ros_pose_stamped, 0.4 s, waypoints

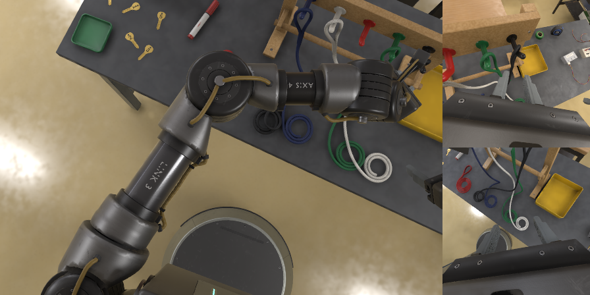R 499 -267 1163, 39 34 -86, 65 -76 0, 70. L 642 -158 1177, 53 -37 -76, -58 -82 0, 30. Camera 276 108 2081, 12 5 -99, 34 -94 -1
right_pose: {position: {x: 0.4989, y: -0.2668, z: 1.1629}, orientation: {x: -0.904, y: -0.333, z: -0.251, w: 0.093}}
right_gripper: {position: 0.0703}
left_pose: {position: {x: 0.6421, y: -0.1582, z: 1.1769}, orientation: {x: 0.894, y: -0.286, z: 0.329, w: 0.104}}
left_gripper: {position: 0.0304}

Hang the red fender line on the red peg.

right_pose: {position: {x: 0.4989, y: -0.2665, z: 1.1630}, orientation: {x: -0.904, y: -0.333, z: -0.251, w: 0.093}}
left_pose: {position: {x: 0.5945, y: -0.0928, z: 1.1716}, orientation: {x: 0.901, y: -0.270, z: 0.325, w: 0.099}}
left_gripper: {position: 0.0244}
